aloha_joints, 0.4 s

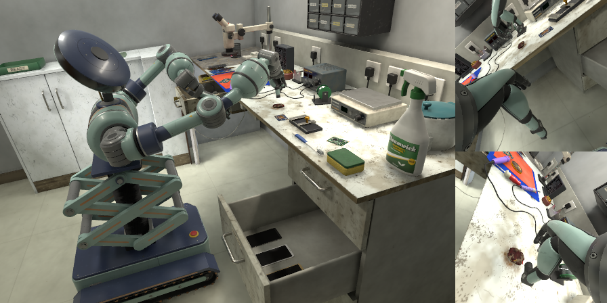R joints 101 9 -60 37 80 -78 -38, 740 -78 457, 23 -12 -97, 49 87 1, 31, tips 16 16 107, 16 79 108, 6 43 74, -10 40 66. L joints 124 17 -98 114 83 -84 98, 452 -29 392, 0 0 -100, -100 0 0, 96, tips 15 12 123, 21 -106 124, 4 -106 125, -13 -107 122. Torso joints 6. Camera 160 -1258 910, 23 85 -48, 95 -31 -9
[2.170, 0.295, -1.702, 1.994, 1.457, -1.460, 1.710, 1.00, 0.015, 0.012, 0.123, 0.021, -0.106, 0.124, 0.004, -0.106, 0.125, -0.013, -0.107, 0.122, 1.759, 0.151, -1.048, 0.649, 1.397, -1.362, -0.663, 0.32, 0.016, 0.016, 0.107, 0.016, 0.079, 0.108, 0.006, 0.043, 0.074, -0.010, 0.040, 0.066, 0.006]

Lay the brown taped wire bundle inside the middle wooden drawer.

[2.170, 0.296, -1.702, 1.995, 1.457, -1.461, 1.710, 1.00, 0.015, 0.012, 0.123, 0.021, -0.106, 0.124, 0.004, -0.106, 0.125, -0.013, -0.107, 0.122, 1.666, 0.194, -1.052, 0.761, 1.365, -1.311, -0.621, 0.32, 0.016, 0.015, 0.107, 0.016, 0.079, 0.108, 0.006, 0.043, 0.075, -0.010, 0.040, 0.066, 0.006]
